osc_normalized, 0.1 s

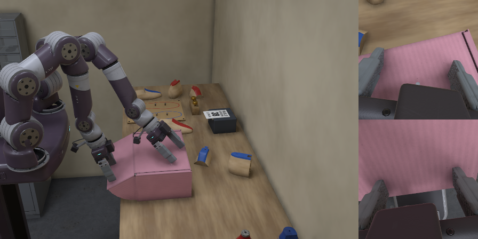R 307 -64 88, 33 0 -95, 3 -100 1, 94. L 551 -40 136, 66 -29 -70, -41 -91 0, 94. Base. Camera 421 -1293 949, 10 88 -47, 99 -11 0

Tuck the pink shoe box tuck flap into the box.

[0.009, -0.001, -0.015, -0.002, -0.002, -0.007, -1.00, 0.000, 0.000, 0.000, 0.000, 0.000, 0.000, -1.00, 0.000, 0.000, 0.000]
